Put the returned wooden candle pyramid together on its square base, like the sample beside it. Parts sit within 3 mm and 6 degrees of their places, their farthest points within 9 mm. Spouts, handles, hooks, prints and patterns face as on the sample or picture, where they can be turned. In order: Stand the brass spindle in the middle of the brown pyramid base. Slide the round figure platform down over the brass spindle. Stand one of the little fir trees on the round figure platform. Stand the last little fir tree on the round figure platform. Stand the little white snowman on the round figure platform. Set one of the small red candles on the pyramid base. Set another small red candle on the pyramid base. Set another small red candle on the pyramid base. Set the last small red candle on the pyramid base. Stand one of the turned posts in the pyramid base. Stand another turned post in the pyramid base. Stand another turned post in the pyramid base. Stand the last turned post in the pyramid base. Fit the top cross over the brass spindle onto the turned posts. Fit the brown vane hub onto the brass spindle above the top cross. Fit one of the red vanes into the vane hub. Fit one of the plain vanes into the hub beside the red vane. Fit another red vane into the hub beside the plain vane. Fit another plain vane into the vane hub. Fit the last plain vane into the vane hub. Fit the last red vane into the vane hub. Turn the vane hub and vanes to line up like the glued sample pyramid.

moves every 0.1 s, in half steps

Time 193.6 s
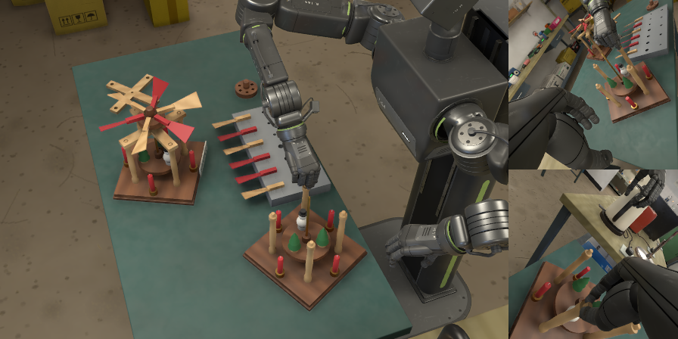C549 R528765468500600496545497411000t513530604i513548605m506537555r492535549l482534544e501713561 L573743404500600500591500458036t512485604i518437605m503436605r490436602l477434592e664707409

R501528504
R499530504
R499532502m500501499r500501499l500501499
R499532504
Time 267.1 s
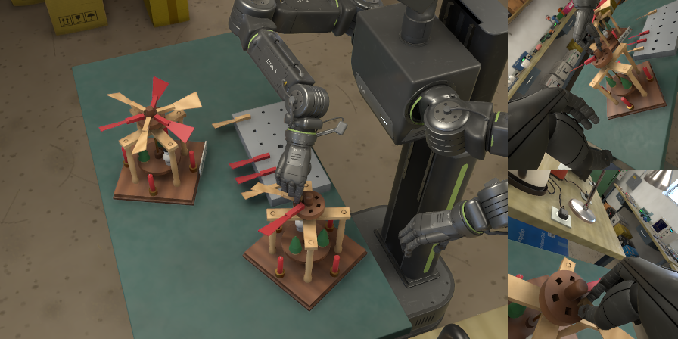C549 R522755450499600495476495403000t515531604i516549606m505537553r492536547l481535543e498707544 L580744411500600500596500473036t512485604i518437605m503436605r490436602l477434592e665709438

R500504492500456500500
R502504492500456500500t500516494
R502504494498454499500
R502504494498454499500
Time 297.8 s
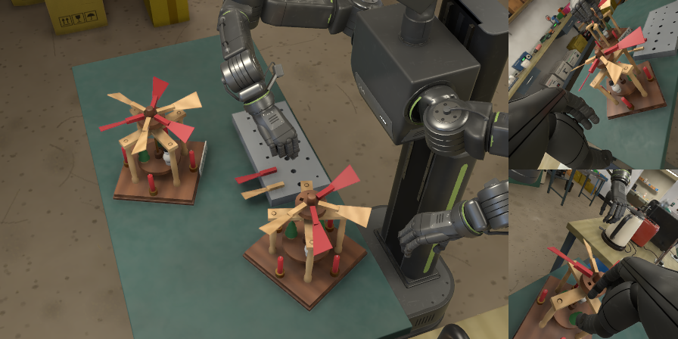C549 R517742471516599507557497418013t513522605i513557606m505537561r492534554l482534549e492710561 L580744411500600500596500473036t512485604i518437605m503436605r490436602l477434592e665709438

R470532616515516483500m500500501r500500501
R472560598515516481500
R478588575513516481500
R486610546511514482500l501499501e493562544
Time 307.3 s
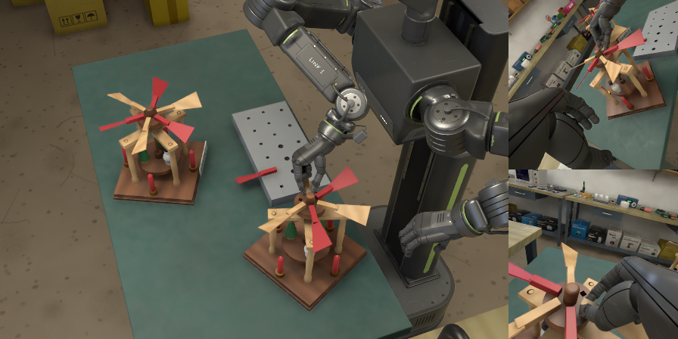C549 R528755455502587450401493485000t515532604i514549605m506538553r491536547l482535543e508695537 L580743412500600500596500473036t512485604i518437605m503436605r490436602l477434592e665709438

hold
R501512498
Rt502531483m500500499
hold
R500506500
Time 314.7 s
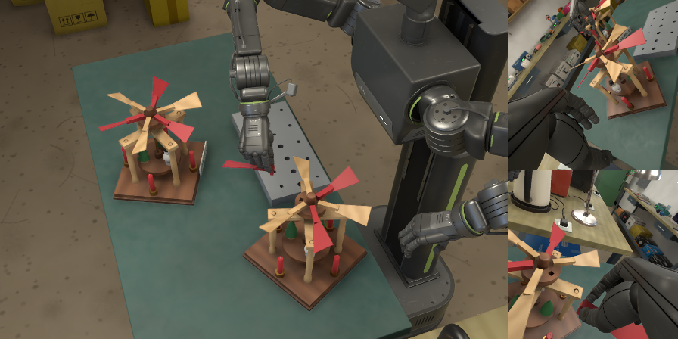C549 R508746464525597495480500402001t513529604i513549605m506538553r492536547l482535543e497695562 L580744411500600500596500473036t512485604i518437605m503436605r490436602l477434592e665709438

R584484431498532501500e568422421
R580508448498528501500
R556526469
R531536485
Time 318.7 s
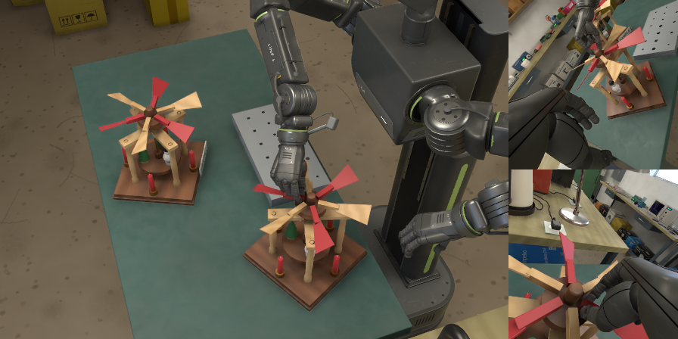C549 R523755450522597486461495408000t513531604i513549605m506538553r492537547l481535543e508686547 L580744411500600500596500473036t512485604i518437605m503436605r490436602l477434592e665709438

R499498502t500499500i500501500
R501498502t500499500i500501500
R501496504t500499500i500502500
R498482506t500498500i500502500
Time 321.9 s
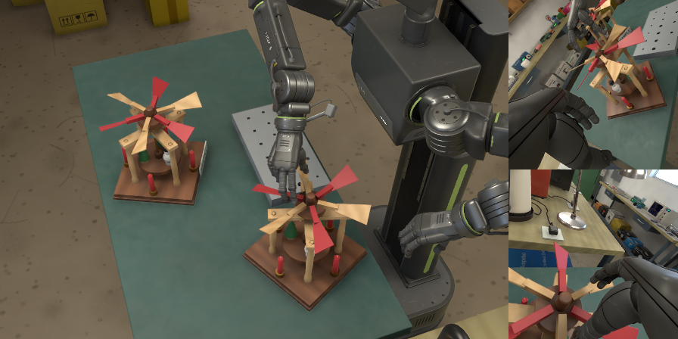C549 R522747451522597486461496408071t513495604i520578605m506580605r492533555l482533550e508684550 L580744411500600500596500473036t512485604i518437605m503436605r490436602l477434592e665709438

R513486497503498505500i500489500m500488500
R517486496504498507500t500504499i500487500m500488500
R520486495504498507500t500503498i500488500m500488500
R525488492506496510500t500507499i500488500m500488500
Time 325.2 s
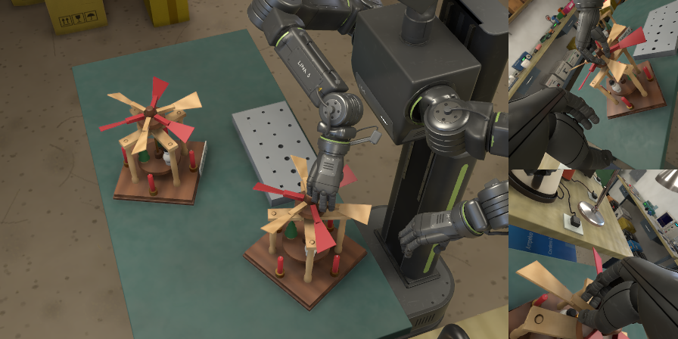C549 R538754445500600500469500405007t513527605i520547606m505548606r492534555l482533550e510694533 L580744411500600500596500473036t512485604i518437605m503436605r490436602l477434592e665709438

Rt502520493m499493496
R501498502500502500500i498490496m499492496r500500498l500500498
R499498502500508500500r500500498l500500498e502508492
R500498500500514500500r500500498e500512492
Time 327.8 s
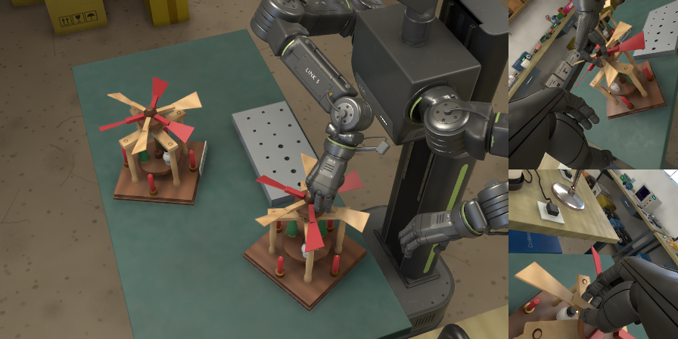C549 R537754443500600500446500416006t512529604i520547606m505548605r491535547l482535543e512698529 L580744411500600500596500473036t512485604i518437605m503436605r490436602l477434592e665709438

hold
R501498502499506502500
R501498502499510502500
R501498502500512500500
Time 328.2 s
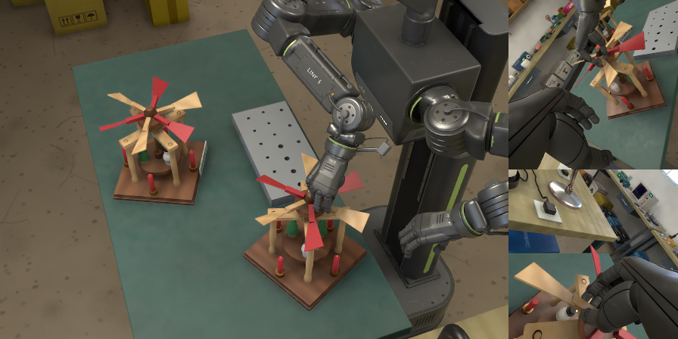C549 R537754443500600500443500418006t511529604i520547606m505548605r491535547l482535543e512697528 L580744411500600500596500473036t512485604i518437605m503436605r490436602l477434592e665709438

R499498502500510500500
R501498502500508500500
hold
hold
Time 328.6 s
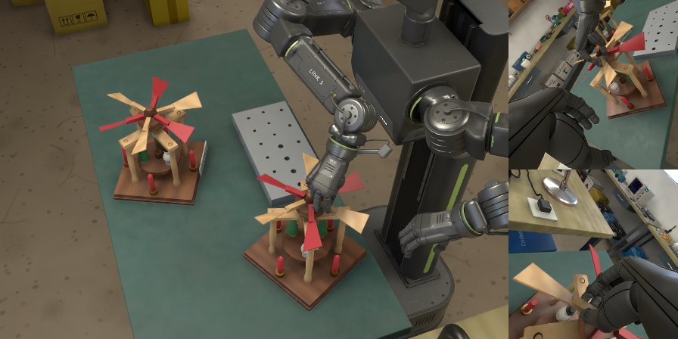C549 R537754443500600500440500420006t511529604i520547606m505549605r491535547l482535543e513697527 L580744411500600500596500473036t512485604i518437605m503436605r490436602l477434592e665709438

Rt505518493m500491495r500501499
hold
hold
R501498502500498500500
R501498502500494500500
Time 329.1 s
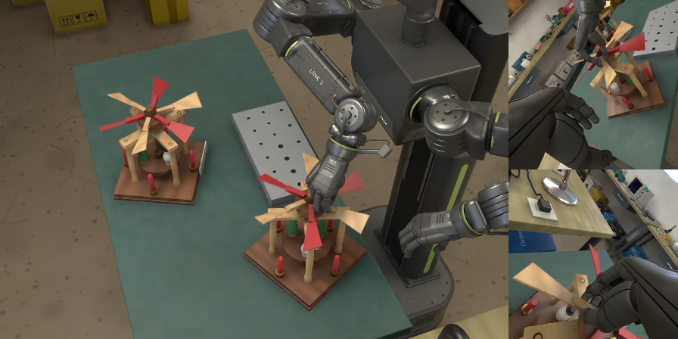C549 R537754443500600500440500420006t512529604i520547606m506549605r491536547l482535542e513697527 L580744411500600500596500473036t512485604i518437605m503436605r490436602l477434592e665709438

R501498502500492500500
Rt503514495i499493498m499493497
R503498505500496500500t501505499i500498499m500498499
R503496505t500499500i500501500m500501500
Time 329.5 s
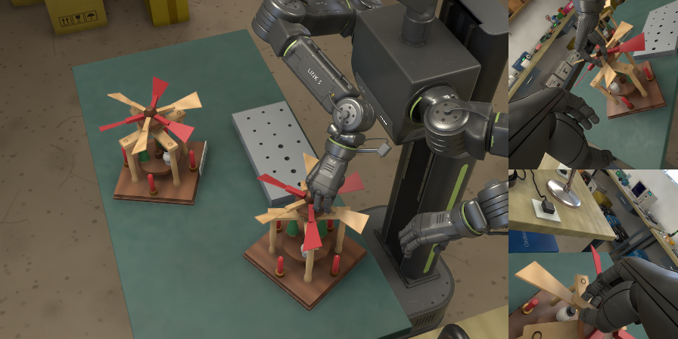C549 R537754443500600500443500418007t512528604i520547606m505549605r491536547l482535542e513697528 L580744411500600500596500473036t512485604i518437605m503436605r490436602l477434592e665709438

Rt500499500m500501500
R501494502t500498500i499502500m500502500
R501482502t500498500i499502500m500502500
R501468502t500495500i500507500m500505500r500499501l500499501
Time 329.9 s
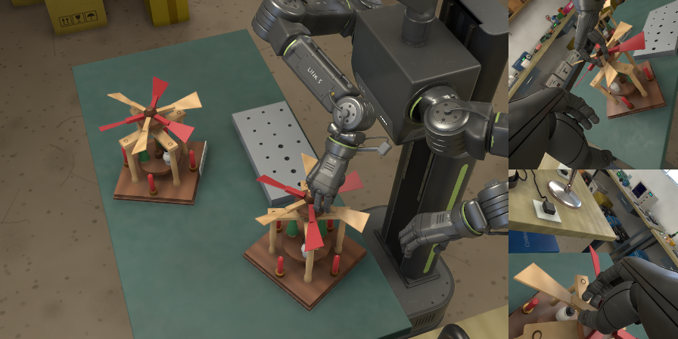C549 R537753443500600500443500418012t512526605i519549606m506551605r491536547l482535542e513697528 L580744411500600500596500473036t512485604i518437605m503436605r490436602l477434592e665709438

R501462502498496499500i500507500m500505500
R501466502498490499500t501497500m500504500r500498505l500498504
R499482504498488499500r500499504
R501496504500488500500l501499505
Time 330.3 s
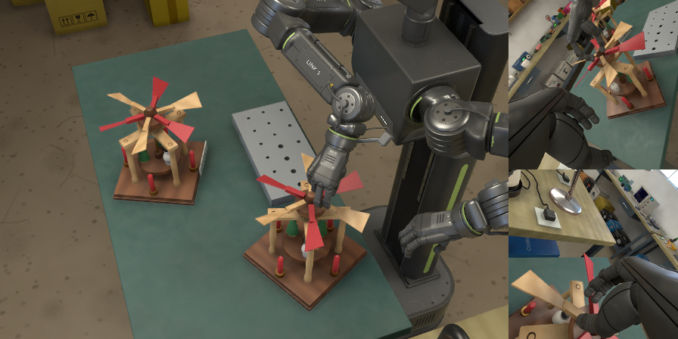C549 R538748443500600500446500416021t512522605i519556606m506556605r491534550l481534545e512696530 L580744411500600500596500473036t512485604i518437605m503436605r490436602l477434592e665709438

R501502504500492500500r500500502
Rl501500503
R501500502500498500500r500500502
hold
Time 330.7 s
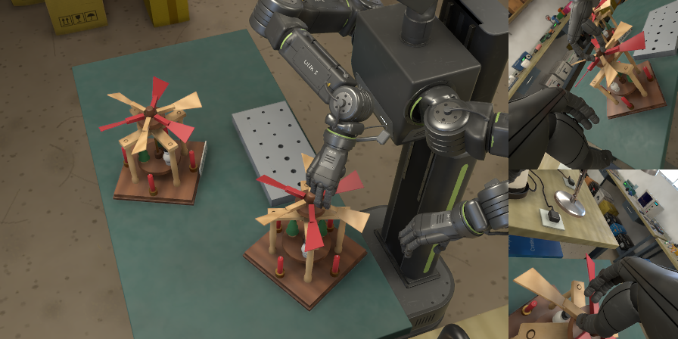C549 R537748444500600500450500413022t513522605i519556606m506556605r491534554l482533550e511696530 L580744411500600500596500473036t512485604i518437605m503436605r490436602l477434592e665709438

R501498502r500500502
R501500502
R501512504
R503526505t500504500i501496500m500497500r500500501
R503532505t500506500i501493500m500494500
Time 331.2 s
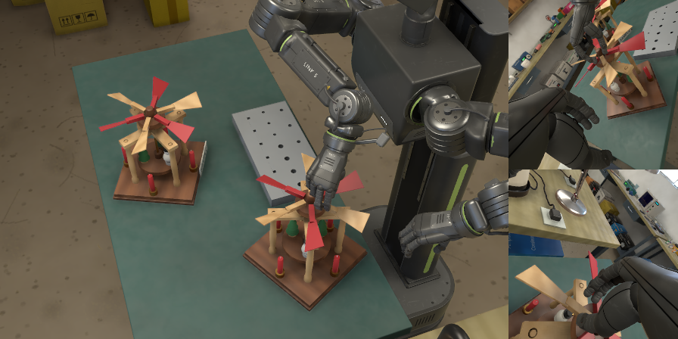C549 R538751444500600500450500413019t513523605i520555606m506555606r492534555l482533550e511697530 L580744411500600500596500473036t512485604i518437605m503436605r490436602l477434592e665709438

R503532503t500506500
R503522503t500506500i500493500m500494500
Rt500505500i500493500m500494500
Rt500501500i500495500m500496500
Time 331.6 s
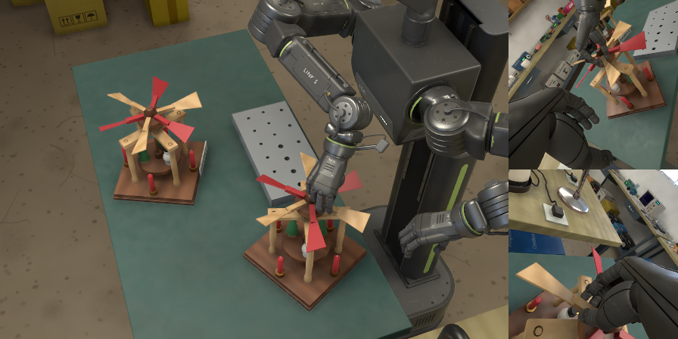C549 R538754444500600500450500413008t513528605i521548607m506549606r492534555l482533550e510699529 L580744411500600500596500473036t512485604i518437605m503436605r490436602l477434592e665709438

Rt501508497i499496498m499497498
Rt502516494i498494496m499495496r500500498l500500498
Rt502521492i497492496m499493496
Rm500492496r500500497
Ri498490496m500491496l501500498
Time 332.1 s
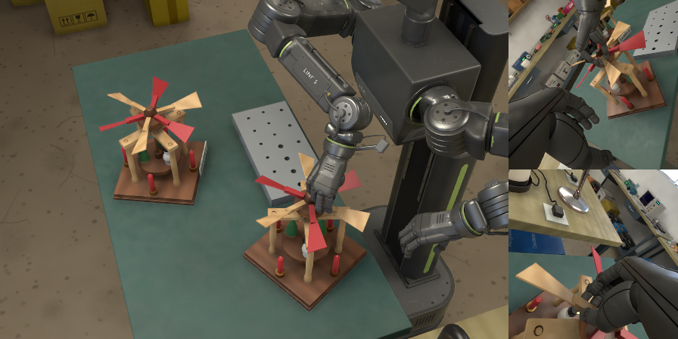C549 R538755444500600500450500413006t512529604i520548606m505549605r492534553l482533548e510699529 L580744411500600500596500473036t512485604i518437605m503436605r490436602l477434592e665709438

R499498502500504500500t503518493r500500498
R499498502500508500500r500500498l501500498
R500498500500514500500
R500498500500514500500r500500498l500500498
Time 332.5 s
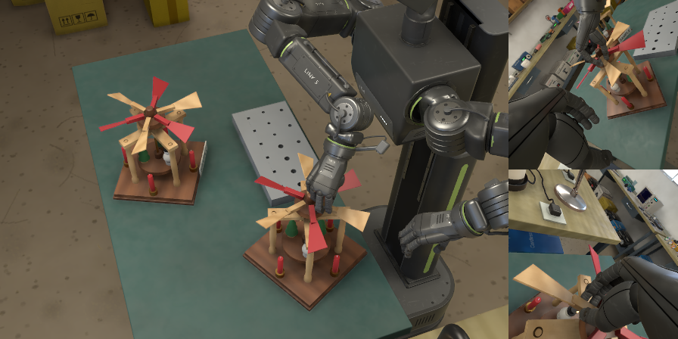C549 R538755444500600500448500415006t512529604i521547605m506549605r492534551l483533546e511699529 L580744411500600500596500473036t512485604i518437605m503436605r490436602l477434592e665709438

R500498500500512500500
Rr500500498l500500498
hold
hold
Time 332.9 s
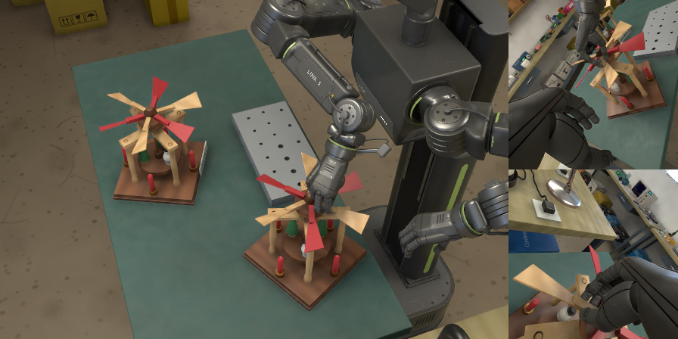C549 R537755443500600500442500418006t512529604i521547605m506549605r492533549l482533544e512699528 L580744411500600500596500473036t512485604i518437605m503436605r490436602l477434592e665709438

R501500504500504500500
R501500502500508500500t504518493r500501499l500501499
R501498502500512500500
R500498500499512502500
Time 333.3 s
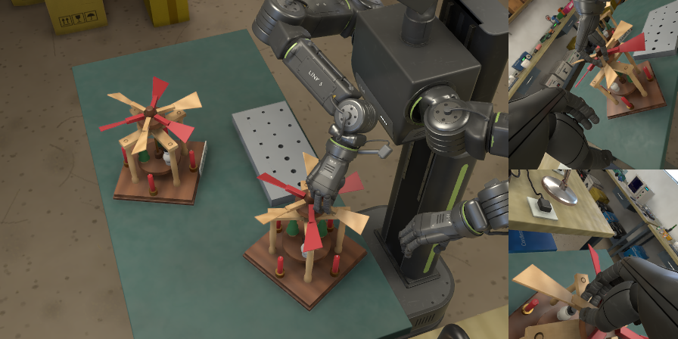C549 R537755443500600500439500421006t512529604i521547605m506549605r492534548l482534543e513698527 L580744411500600500596500473036t512485604i518437605m503436605r490436602l477434592e665709438

hold
hold
Rr500501499l500501500
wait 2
R501500502500504500500
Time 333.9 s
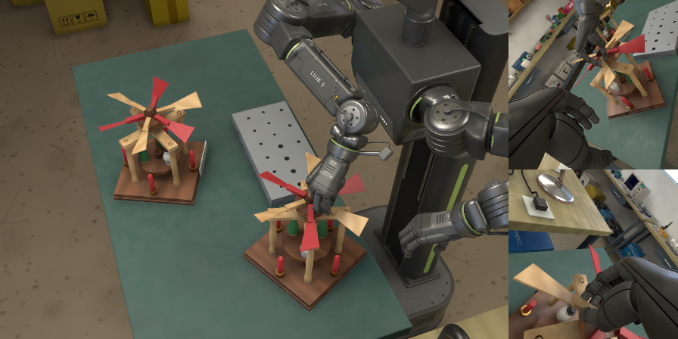C549 R537755443499600500437500423006t513529604i521547605m506549605r492535547l482535543e514698526 L580744411500600500596500473036t512485604i518437605m503436605r490436602l477434592e665709438

R501500502500508500500
R501498502500510500500
R501498502500510500500
hold
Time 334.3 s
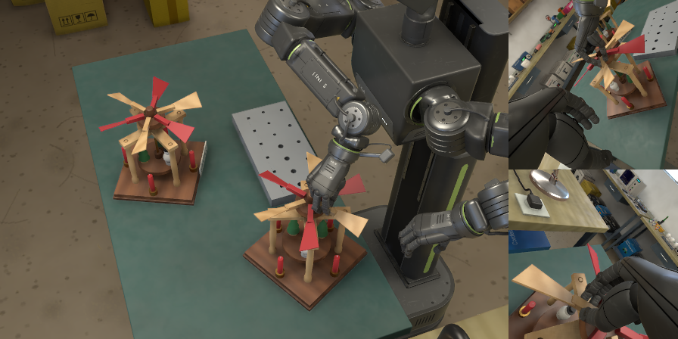C549 R537755443500600500433500426006t512529604i521547605m506549605r492535547l482535543e514698526 L580744411500600500596500473036t512485604i518437605m503436605r490436602l477434592e665709438

hold
hold
R501500502498504499500
R499500502498506499500
R499498502500508500500
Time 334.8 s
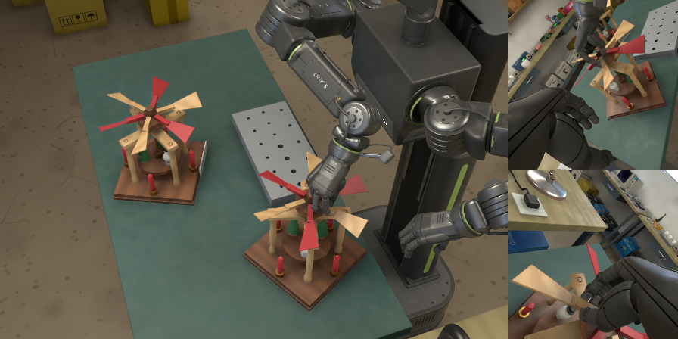C549 R537755443500600500431500428006t512529604i521547605m506549605r492535547l482535543e515698525 L580744411500600500596500473036t512485604i518437605m503436605r490436602l477434592e665709438

R499498502500508500500
R501498502500506500500
hold
hold
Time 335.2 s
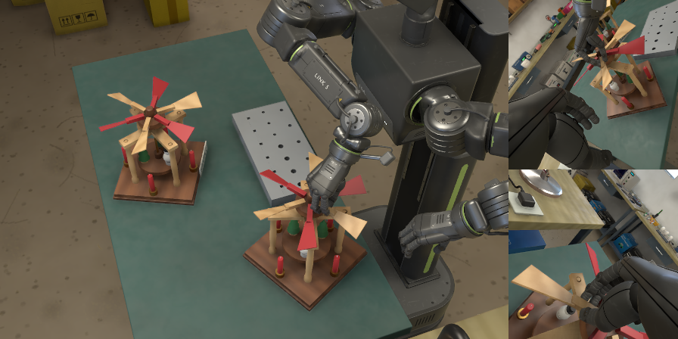C549 R537755443500600500428500430006t512529604i521547605m506549605r492535547l482535543e515698525 L580744411500600500596500473036t512485604i518437605m503436605r490436602l477434592e665709438

R501498502500498500500t505518493i498491497m498490495r499501500
R501498504500496500500e502496501
R501500504500494500500e501496502
R503498505500494500500t504514495i498493497m500493496
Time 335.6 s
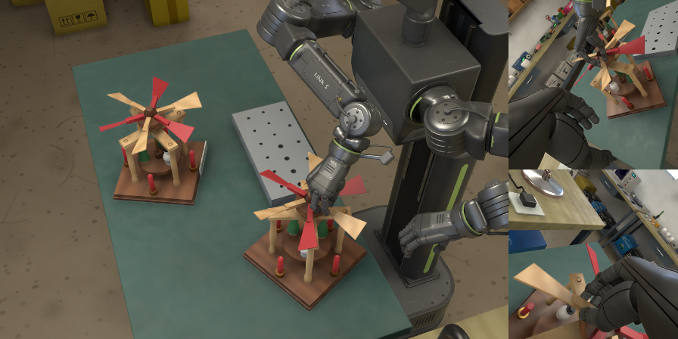C549 R537755443500600500430500429006t513529604i521547606m505549605r491536547l482535543e515697525 L580744411500600500596500473036t512485604i518437605m503436605r490436602l477434592e665709438

Rt501505499i499498499m500498499
Rt499500500i500501500m500501500
R501496502t500499500i500501500m500501500
R501494502t500498500i500502500m500502500
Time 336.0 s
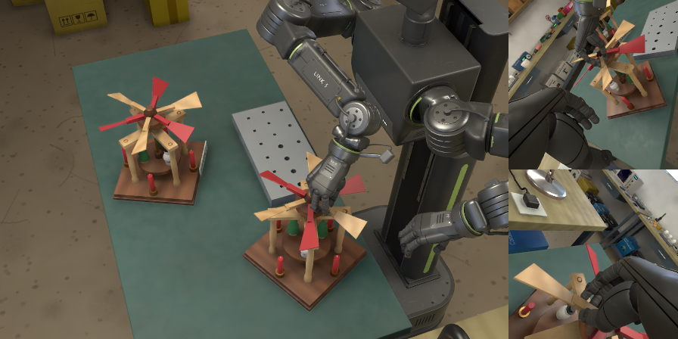C549 R537754443500600500431500428009t512528605i521549606m505551605r491536547l482535543e515697525 L580744411500600500596500473036t512485604i518437605m503436605r490436602l477434592e665709438

R501482502t500498500i500502500m500502500
R501468502t500495500i500507500m500505500r500499501l500499501e509478504
R501460502i499507500m500505500r500500501l500500502e516462508
R501460502r500498505l500499503e518462509
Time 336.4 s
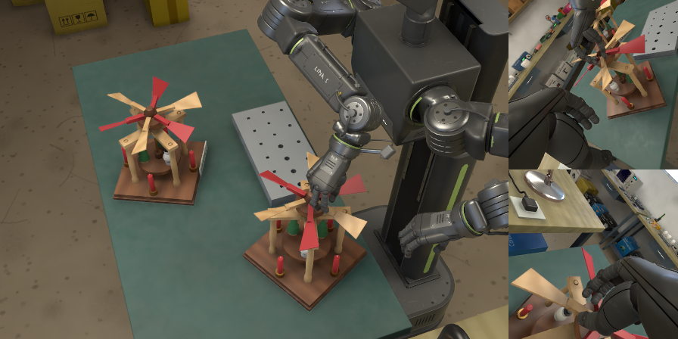C549 R537751443500600500431500428016t512524605i521553606m505554605r491535548l482535543e517694526 L580744411500600500596500473036t512485604i518437605m503436605r490436602l477434592e665709438

R501472502r500500504l501498503
Rr500499503l501499504
Rr500500502l500500503
hold
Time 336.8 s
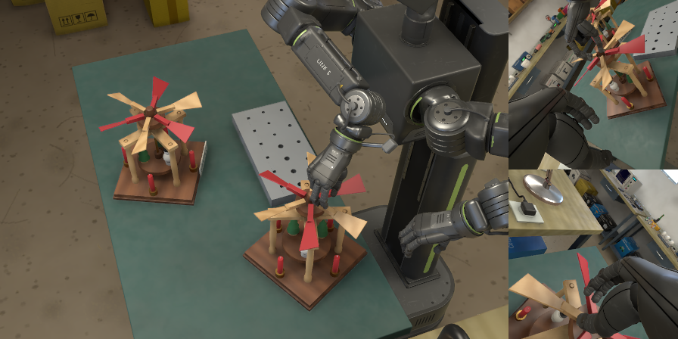C549 R537747443500600500431500428022t512522605i520557606m505557605r491534552l482533547e518691527 L580744411500600500596500473036t512485604i518437605m503436605r490436602l477434592e665709438

Rr500500502
Rl501500501
Rt500496501i499504501m500497498
Rt500487502i498515502m499486488
Rt500476500i497525500m499482474r500499501
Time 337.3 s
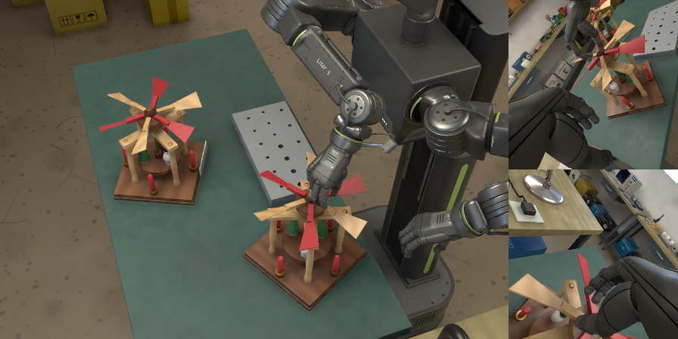C549 R537747443500600500431500428024t512520605i520559606m505555604r491534554l482533549e518691527 L580744411500600500596500473036t512485604i518437605m503436605r490436602l477434592e665709438

Rt501472498i495526497m500485465
Rt501479497i495518496m501493471l500499501
Ri496509497m501498486
Rm500499495
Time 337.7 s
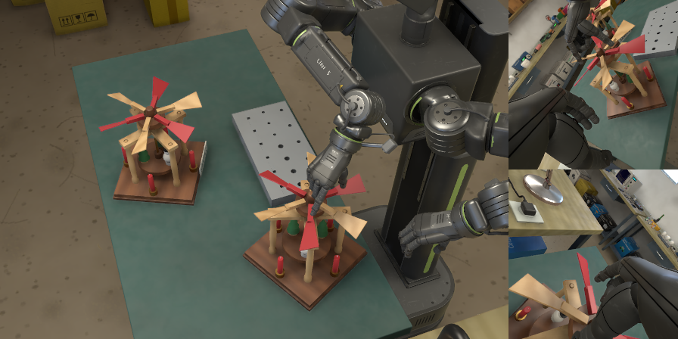C549 R537747443500600500431500428057t513492604i514587604m505537567r491533555l482533550e518691527 L580744411500600500596500473036t512485604i518437605m503436605r490436602l477434592e665709438

Rm500500497
R501498504500498500500t499502501i499492502
R501494504500492500500t499508501i499486502
R498490506500484500500t500511501i500484501
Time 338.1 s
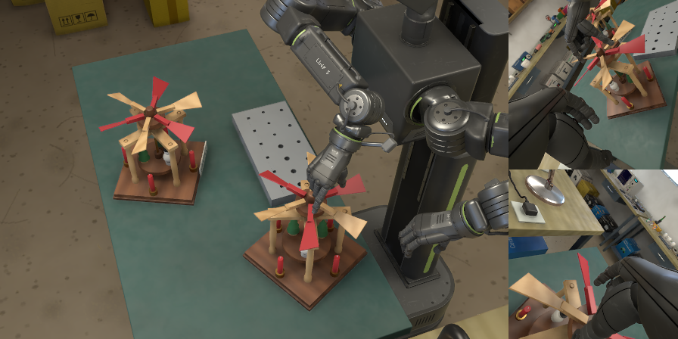C549 R537747443500600500433500426051t512493604i512579606m505536563r491533555l482532550e518691527 L580744411500600500596500473036t512485604i518437605m503436605r490436602l477434592e665709438

R497486505500474500500t500511501i500488500
R496482507498464499500i500490499
R496478507498458499500t500504499i500489500
R494478509498454499500t500504498i500495500
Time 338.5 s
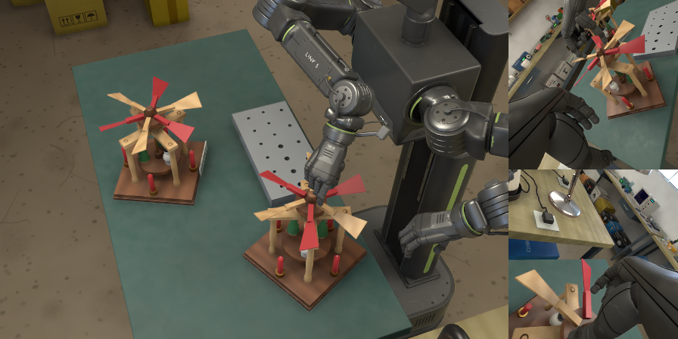C549 R536744443500600500447500415035t513504605i513566605m505536563r491533555l482532550e513692531 L580744411500600500596500473036t512485604i518437605m503436605r490436602l477434592e665709438

R494478509500454500500t500507499i500495500
R494482509500454500500t500510500
R491486510500454500500t500507500i500499500
R489490512500454500500i500494500m500500499l500500499e472524522
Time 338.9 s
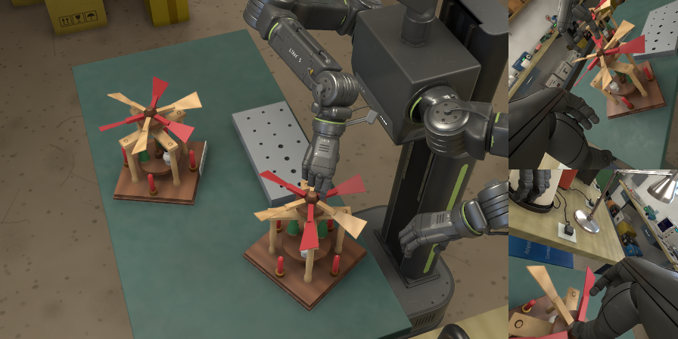C549 R535741444500600500473500404024t513512605i513562605m505536563r491533555l482532550e508696536 L580744411500600500596500473036t512485604i518437605m503436605r490436602l477434592e665709438

R486494515500454500500t500501500i500499500m500501500e472528522
R486496515500454500500t500501500m500501500e474528520
R486502515500454500500t501508499i501494499m500500499e479526517
R486506513500454500500t500502500i500501500m500499500l501500501e484520514
